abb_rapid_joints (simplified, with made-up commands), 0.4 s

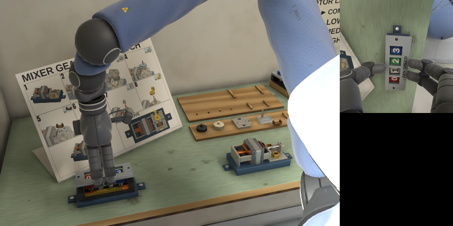R joints -24 137 33 126 -62 33 37, 595 -330 67, 0 1 -100, -51 86 1, 43, tips 0 -33 160, 15 33 160, -15 33 160. Torso joints 361. Base. Camera 184 333 662, 29 -82 -50, -95 -30 -5
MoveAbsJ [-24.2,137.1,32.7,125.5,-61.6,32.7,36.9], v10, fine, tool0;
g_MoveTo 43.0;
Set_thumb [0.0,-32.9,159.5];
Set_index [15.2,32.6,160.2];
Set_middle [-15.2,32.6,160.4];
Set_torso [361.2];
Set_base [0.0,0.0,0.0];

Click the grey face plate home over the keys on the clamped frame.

MoveAbsJ [-24.6,137.0,32.6,125.7,-61.2,32.1,37.1], v20, fine, tool0;
g_MoveTo 28.5;
Set_thumb [0.0,-19.0,153.5];
Set_index [15.2,21.5,156.2];
Set_middle [-15.2,21.6,156.4];
